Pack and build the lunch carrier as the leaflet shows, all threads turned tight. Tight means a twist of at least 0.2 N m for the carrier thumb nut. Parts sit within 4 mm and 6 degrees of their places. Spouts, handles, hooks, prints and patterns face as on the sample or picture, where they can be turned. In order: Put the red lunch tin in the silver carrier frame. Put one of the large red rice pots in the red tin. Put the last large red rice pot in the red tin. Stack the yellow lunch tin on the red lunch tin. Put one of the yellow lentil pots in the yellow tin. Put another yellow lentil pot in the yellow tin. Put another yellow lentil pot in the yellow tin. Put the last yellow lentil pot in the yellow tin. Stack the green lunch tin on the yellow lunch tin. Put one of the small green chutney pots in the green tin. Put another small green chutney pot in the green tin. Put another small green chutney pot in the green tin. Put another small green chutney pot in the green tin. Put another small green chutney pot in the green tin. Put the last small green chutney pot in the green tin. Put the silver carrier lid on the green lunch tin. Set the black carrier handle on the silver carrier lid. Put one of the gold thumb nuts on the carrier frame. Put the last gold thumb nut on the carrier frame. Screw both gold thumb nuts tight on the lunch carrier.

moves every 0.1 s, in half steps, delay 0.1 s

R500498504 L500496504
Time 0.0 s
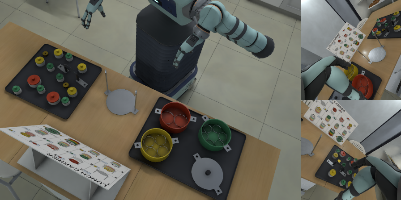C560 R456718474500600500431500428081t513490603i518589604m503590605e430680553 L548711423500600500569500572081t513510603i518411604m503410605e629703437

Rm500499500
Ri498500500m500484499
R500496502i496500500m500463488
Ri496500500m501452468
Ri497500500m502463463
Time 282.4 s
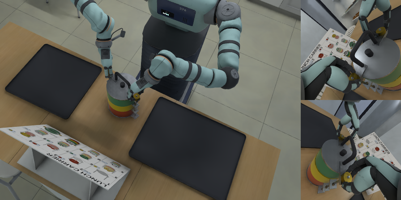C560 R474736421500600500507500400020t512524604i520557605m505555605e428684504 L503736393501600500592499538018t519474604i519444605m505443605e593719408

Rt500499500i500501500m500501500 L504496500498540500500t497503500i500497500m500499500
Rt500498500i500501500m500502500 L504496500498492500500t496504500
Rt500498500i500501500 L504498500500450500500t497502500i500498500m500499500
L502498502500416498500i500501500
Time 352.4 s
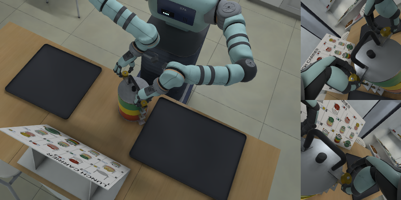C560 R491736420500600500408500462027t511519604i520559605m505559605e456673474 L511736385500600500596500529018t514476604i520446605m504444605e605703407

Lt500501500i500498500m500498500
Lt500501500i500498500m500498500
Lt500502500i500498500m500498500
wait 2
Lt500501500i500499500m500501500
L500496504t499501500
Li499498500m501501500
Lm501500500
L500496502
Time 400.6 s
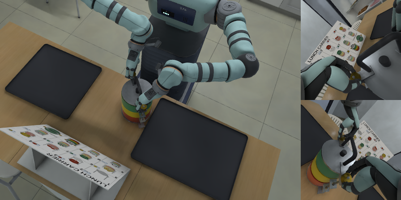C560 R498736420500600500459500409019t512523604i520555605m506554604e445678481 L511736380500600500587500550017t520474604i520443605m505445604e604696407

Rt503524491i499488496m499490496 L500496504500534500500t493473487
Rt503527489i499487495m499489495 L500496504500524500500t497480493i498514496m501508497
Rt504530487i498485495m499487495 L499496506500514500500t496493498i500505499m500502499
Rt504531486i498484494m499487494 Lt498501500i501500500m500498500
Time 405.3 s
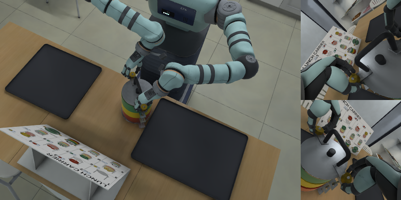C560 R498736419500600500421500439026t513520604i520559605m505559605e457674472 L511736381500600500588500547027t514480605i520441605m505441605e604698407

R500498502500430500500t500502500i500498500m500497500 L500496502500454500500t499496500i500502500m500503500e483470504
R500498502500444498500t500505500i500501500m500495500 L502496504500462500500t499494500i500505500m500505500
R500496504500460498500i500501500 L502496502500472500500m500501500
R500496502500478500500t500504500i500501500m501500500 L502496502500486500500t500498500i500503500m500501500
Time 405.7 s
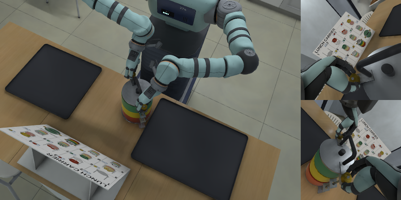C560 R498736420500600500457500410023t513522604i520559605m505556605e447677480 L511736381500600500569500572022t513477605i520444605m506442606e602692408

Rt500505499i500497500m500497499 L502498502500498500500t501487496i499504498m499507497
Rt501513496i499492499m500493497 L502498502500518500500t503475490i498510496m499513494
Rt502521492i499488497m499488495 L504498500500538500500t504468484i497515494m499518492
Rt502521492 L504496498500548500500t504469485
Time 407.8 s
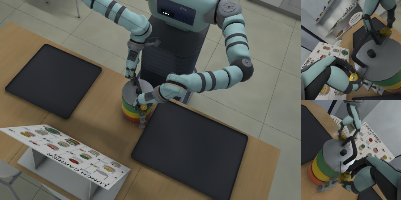C560 R498736420500600500463500407018t513525604i521557605m505554605e445678481 L511736380500600500600500504023t521478603i520442605m504441605e601702407

L501496506t493502501i500499500
R502498502500502500500t502520493i498488497m500491496 L501496506t494499500i500502500m501502500
R502498502500518500500t502521492m500490496 Lt496496500i500505500m501504500
R502496502500538500500
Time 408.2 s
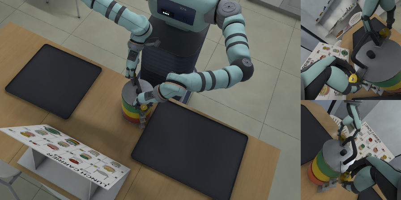C560 R498736420500600500461500408018t513525604i521557605m505554605e445678481 L511736381500600500600500504024t514479604i520442605m505442605e601702407

R504496500500548500500 Lt499499500i500504500m500499500
R504498500500550500500t504524490i497487495m499488494 Lt500489497i499504499m500505498
R502498500500550500500t507527488i497486495m499486493 Lt502477492i498509497m499511496
R502496500500550500500t510530486i497485494m499484492e535502472 Lt502476491i498510496m499513495
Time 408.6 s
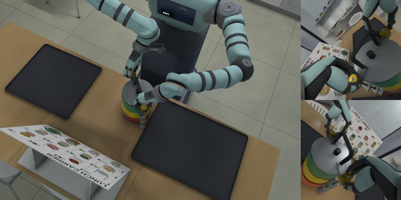C560 R499736419500600500431500427017t507526604i521556605m506554605e452675476 L511736381500600500600500504020t513476604i520446605m505443605e601702407

R500496500500548500500i497486495 Lt502480493
R500496500500542500500t513530486m498485493 Lt502478492i499511497m500514495
R500496498500532500500 Lt503475490i499511496m500516494
R500496498500524500500t511523491i498490497m498489495 Lt503472488i499512496m500517493
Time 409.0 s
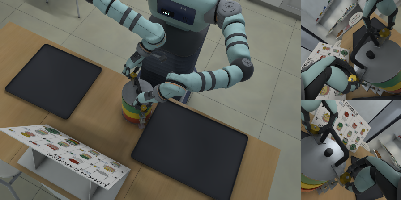C560 R499737419500600500411500454014t506527603i521555604m506552604e459674471 L511736381500600500600500504017t513475604i520448605m504443605e601702407

R502496500500514500500t505508498i499496499m500498499 Lt504471486i498512495m500518492
Rt501498501i500501500m502503501 Lt504472487i498511496m501517492
Ri500501500m501504501 Lt504473489i498509497m501517493
R500496500t501497500i500502500m501504500 Lt504475489m500516493
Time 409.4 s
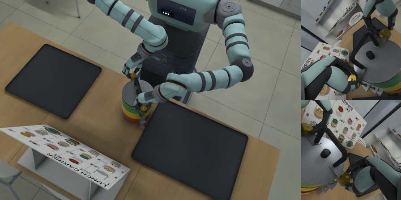C560 R499737419500600500407500462016t505525603i521556605m507553605e462674470 L511736381500600500600500504016t513474604i520449604m505443605e601702407

Rt502498500i500502500m501504500 Lt503476490i498508497m499514494
Rt502497500i500503500m501504500 Lt503479492i498507498m500513495
Rt502497500i500501500 Lt502483494i499505498m501512495
Ri500499500m500501500 Lm501513495
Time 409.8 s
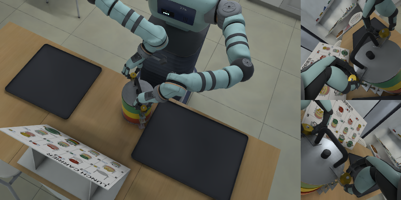C560 R499736419500600500407500462023t506522603i521559605m508557605e462674470 L511736381500600500600500504016t513475604i520448605m504443605e601702407

Rt502498500i500498500m500501500 Lt502488497i499503499m500510497
Rt504499500i500499500m499501500 Lt502488496i499503499
R500496504t505499501i499501501m498501501 Lt502485495i499504499m500511496
R499496506 Lt501488497i499503499m500508497
Rt503500501m499500500 Lt500496499i500501500m500503499
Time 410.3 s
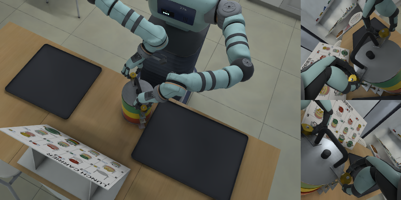C560 R499736419500600500407500462026t510520604i520558605m507559605e462674470 L511736381500600500600500504017t513475604i520448605m505443605e601702407

R497498506m499500500 Lt500501500i500499500m500499500
Rt501500500 Lt500501500
Lt500502500i500498500m500498500
Lt500502500i500497500m500498500
Lt500503500i500497500m500497500
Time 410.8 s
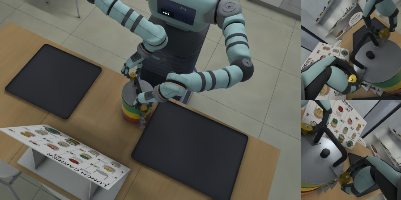C560 R498736419500600500407500462027t512520604i520559606m505559605e461674470 L511736381500600500600500504023t513478604i520446605m505440606e601702407

Li500497500m500498500
Li500497500m500501500
R502496502
R502496498 L500498498
R502496496498496500500 L501498494500494500500
R502498498498482500500 L500496496500476500500
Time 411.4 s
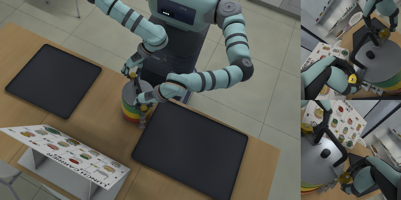C560 R499736419500600500407500462027t512519604i520559606m505559605e462674470 L511736380500600500600500504027t513480604i520442605m505440606e601702407

R502498502500466500500 L500496500498454500500i500499500
R500496504500448500500 L500496504498430500500
R498496504500436500500 L499496506500414500500
R498496504500432500500 L499496506500408500500
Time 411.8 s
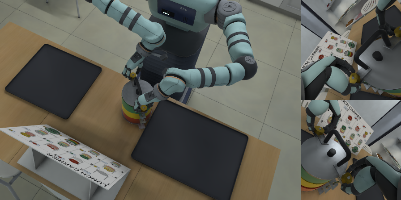C560 R499736419500600500420500440027t512519604i520559606m505559605e457674473 L511736379500600500593500537027t513480604i520441605m505441606e603697407

R498498504500436500500t501504500i500498500m500496500 L500496504500412500500t500496500i500503500m501505499
R500498502500450500500t501505500m500495500e455526525 L498496502500430500500t500495500m501501499
R500496502498466498500m500494500 L500496502500452500500i500504500
R502498502500482498500t500502500m500500499 L502496502500476500500t500501500i500504500
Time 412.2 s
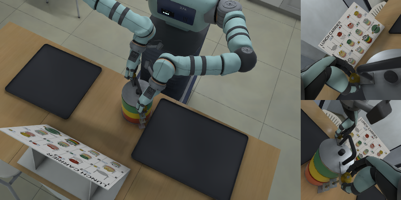C560 R499736419499600500455500411023t513522604i520558606m505557606e447678479 L511736380500600500554500584024t513478604i520442605m505442605e598689409

R504498502500496500500t500508498i499493498m500496498 L502496502500498500500t501493498i499502499m500504499
Rt502520493i499487496m500490495 L504496500500522500500t502480494i499508498m499510497
R502496502t503531486i498482494m499484493 L504496500500540500500t503476491i498509497m499512496
L504496500500548502500t502475491i498511497m499511496
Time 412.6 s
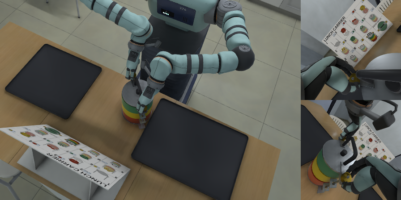C560 R499736419500600500462500408020t513524604i520557605m505555605e445679480 L510736380500600500551500586021t513477604i520444605m506443605e597688409

Ri497482494 L504496498500550502500t501474489i498513496m500513495
L504496498500550500500t499472487i498515495m500514494
L502496498500550500500t496472487
Rt503528488m501488495 L502496500500548502500
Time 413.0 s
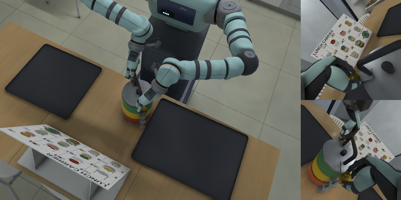C560 R499736419500600500462500408017t513525604i520557605m504553604e445679480 L511736379500600500578500562017t520474604i519444605m504444604e603693408

Rt503526488i498482494m501489495 L502496502500542502500t492473487
Rt503525490i498483495m501490496 L500496504500532500500
Rt502524490i498484495m500491496 L499496506500522500500t497483494i499512497m501508497
Rt501522492i497486496m500492497 L499496506500512500500t498496499i500503499m501502499
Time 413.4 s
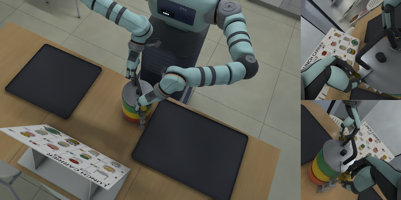C560 R499736419500600500462500408017t513525604i521557605m505552604e445679480 L511736379500600500593500536017t521473603i519442605m504446604e604698407

Rt501520492i497487496m500493497 Lt499501500i501500500m500499500
Rt501519493i497488496m500494497 Lt498502500i500499500m500498500
Rt501518494m500495498 L499496506t498503500i500499500m500497500
Rm500494498 Lm500498500
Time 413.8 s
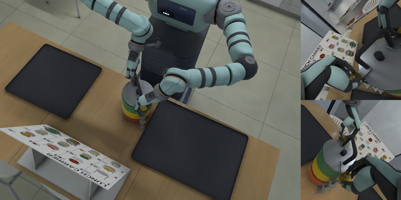C560 R499736419500600500462500408017t513525604i520557606m505552605e445679480 L511736379500600500595500531020t522475603i519440605m503444604e604699407

Rt501521492i498486496m500493497 Li500499500
Rt501522492m500492497 Lm500499500
Rt502524491i498485496 L499496506i500501500
Ri497485495m500491496 Lt499502500i500502500
R502496502500504500500t503528488i497482494m500489495 L499498506t492500501i501504500m502502501
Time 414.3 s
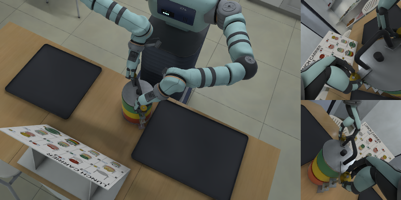C560 R499736419500600500462500408017t513525604i521557606m505553605e445679480 L511736379500600500595500531024t521477603i519439605m503442605e603699407

R502496502500522500500t503530486i497481493m500488494 Lt492499501i501505500m502503501
R502496500500540500500 Li501505500m502504501
R504496500500548500500 Lt498500500i500501500m501501500
R504496500500550500500t507530486m499487494 Lt500486496i499506498m500507497
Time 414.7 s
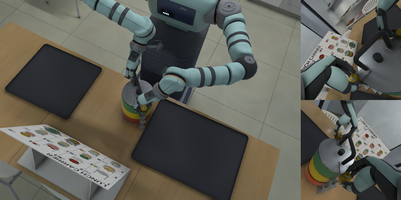C560 R499736419500600500447500415017t510525604i521555605m505553605e449677478 L511736380500600500595500531022t514478605i520444606m505442606e603699407

R502496500500550500500 Lt502474490i498512496m499513494
R502496500500550500500 Lt503469485i498515494m499516492
R500496500500546500500t514529487 Lt502475489i498512496m499513494
R500496502500540500500 Lt501479492i499511496m500513495
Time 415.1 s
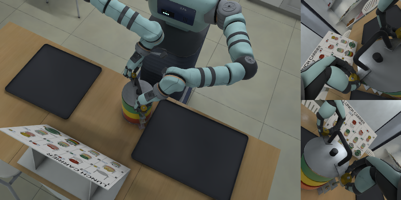C560 R499737418500600500420500440015t504526603i522553605m505554605e458675472 L511736380500600500595500531018t515475604i520446605m505443605e603699407

R500496502500532500500t518529486m500486493 Lt500480493i498511497
R502494500500522500500t512520493i497490496m500493497
R502494498t502504499i499498499m500501500 Lt501476490i498512496m500515494
R502494498500502500500t498499500i500501500m499503501 Lt501473488i498513495m500516493
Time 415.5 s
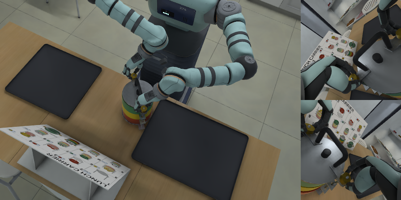C560 R499737418500600500408500462012t504527602i522553605m506550604e463674470 L511736380500600500595500531017t516474604i520446605m504443605e603699407

Rt499498500i501501500m500504501 Lm500517493
Rt500498500i501502500m500504500 Lm500516493
Rt501497500i500502500m500504500 Lt501474488
Rt504494500i500504500m500504500 Lt501475489i499512496
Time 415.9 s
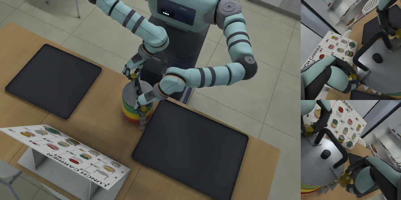C560 R499736418500600500407500463017t502525603i522555605m505554605e463674469 L511736380500600500595500531016t516474604i519447605m504443605e603699407

R500498502t508494501i499503500 Lt500482493i499508497m501512495
Rt509496502m500502501 Lt500483494i499508498
Rt507499502i498501501m500502501 Lm501511496
Ri499500500
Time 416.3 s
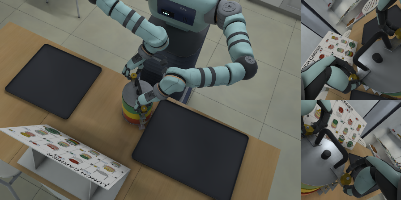C560 R499736418500600500407500463027t508519603i521559605m505558605e463674469 L511736380500600500595500531017t516474604i520446605m504443605e603699407

R499496506i499500500
Lt499488496i499505498m500507497
R497496506 Lt500497500i500501500m500502500
R497498506 Lt500501500i500499500m500499500
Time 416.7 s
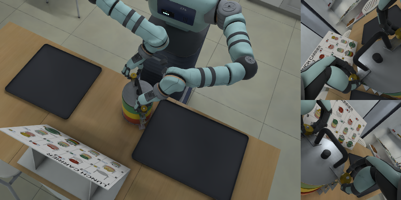C560 R499736418500600500407500463027t512519605i520559605m505559605e463674469 L511736380500600500595500531017t516475604i520446605m504443605e603699407

Lt500501500i500499500m500499500
Rt501500500 Lt500501500i500498500m500498500
Lt500502500i500497500m500497500
hold
R500496502500496500500 L502496502500496500500
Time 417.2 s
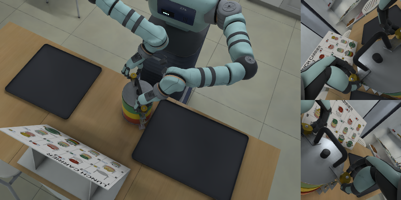C560 R499736419500600500407500463027t512519605i520559605m505559605e462674470 L511736380500600500595500531022t516477604i520444605m504441606e603699407

R502496500500480500500 L502496500500482500500t499502500i500499500m501501500e498486502
R502496500500460500500 L500496500500466500500t498502500i500499500
R502496502498440500500e453520521 L500494502500448500500t497502500
R502498502500432498500t500505500i500497500m500496500 L500496502500438500500t497496500i500504500m501504500
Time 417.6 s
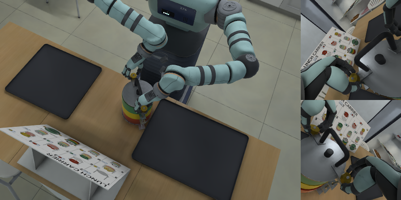C560 R499736418500600500414500449027t513519605i520559605m505559605e460673471 L511736379500600500590500544026t516479604i520442605m505440606e604696407

R498498502500442498500t500506500i500496500m500495500 L500496502498448500500i500505500m500506500
R500498502500458500500t500506500i500501500m500495500 L500496502498464500500i500505500m500501500
R502496502500480500500t500505499i499498500m500498499 L502496502500482500500t500498500i500501500m500502499
Rt501516495i499492498m500494497 L504496502500500500500t502485496i499506498m500508497
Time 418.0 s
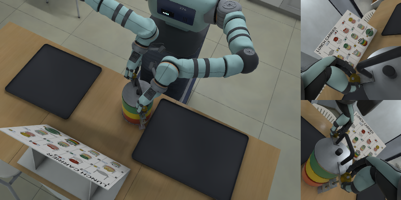C560 R499736418500600500444500417022t513522605i520558605m505556606e450677476 L511736379500600499567501574022t512478605i520444606m505442606e601690408

R502498502t502523491i498487497m500490495 L502496502500522500500t504474490i498513495m500514494
L502496500500540500500t504473489i498514495m499515494
Rt502523491i498487496m500488495 L502496500500548500500t503472488i497515495m499516494
L502496500500550500500i497516495
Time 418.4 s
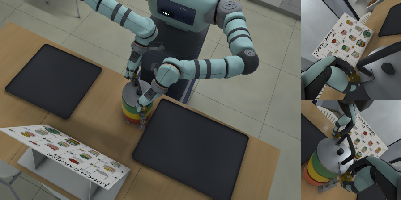C560 R499736418500600500445500416019t513525604i520557605m505555605e450677477 L511736379500600500577500564018t515475604i521445605m505444605e603692408

L502496500500550500500t500470486i497518494m500515493
L502496502500550500500i498519493
L500496502500548500500t496470486
L500496502500542500500t494471486m501513494
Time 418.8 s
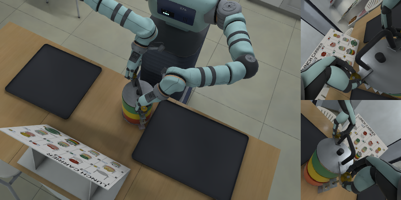C560 R499736418500600500445500416019t512525604i520557605m505555605e450677477 L511736378500600500595500531017t520474604i520444606m504446605e604698407

L502496502500532500500
Rt503522492m500490496 L502496502500522500500t497481493i498512496m501509496
L502496504500512500500t497496499i499503499m500502499
Lt498501500i500499500m500499500
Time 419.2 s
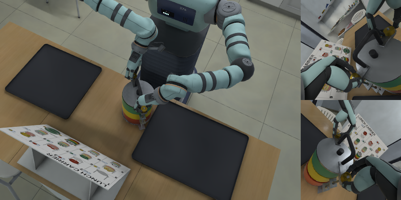C560 R499736418500600500445500416018t512525604i520557605m505554605e450677477 L511736378499600500600500507015t523473603i521445605m503447605e601701407

Lt497502500i500499500m500498500
Lt498503500i500499500m500497500
Lt498503500i500498500m500497500
L500496502t498504501i500497500m500497500
